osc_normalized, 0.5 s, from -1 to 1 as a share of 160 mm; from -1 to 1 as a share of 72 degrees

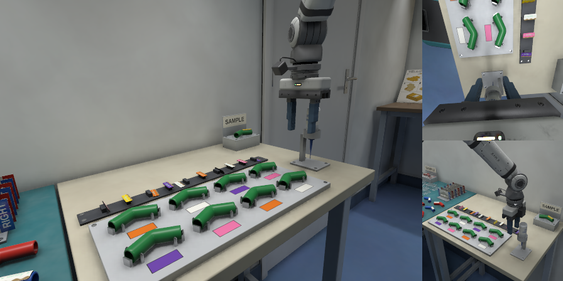R 554 -196 115, 0 0 -100, 97 24 0, 46. Camera 113 238 235, 89 -37 -25, -39 -92 -4

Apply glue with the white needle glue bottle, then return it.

[-0.002, -0.045, 0.019, 0.000, 0.000, 0.000, 0.17]
